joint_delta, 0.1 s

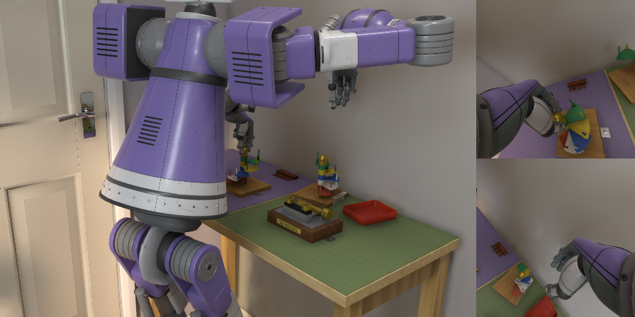R joints 116 61 -97 133 60 -78 76, 430 -171 1107, 0 0 -100, 100 0 0, 35, tips 15 22 124, 24 72 125, 7 72 125, -10 40 66. L joints 100 40 -118 128 30 -80 113, 403 115 929, 0 0 -100, -99 -17 0, 16, tips 16 -30 124, 24 -62 125, 6 -61 125, -10 -40 62. Torso joints 506. Base. Camera -917 -731 1420, 79 52 -32, 55 -83 1

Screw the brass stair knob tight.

R501500500501500499500499t500500500i500500500m500501500r500500500 L549569444505458708307485t500487496i499507498m499508497r500500497 B500500500
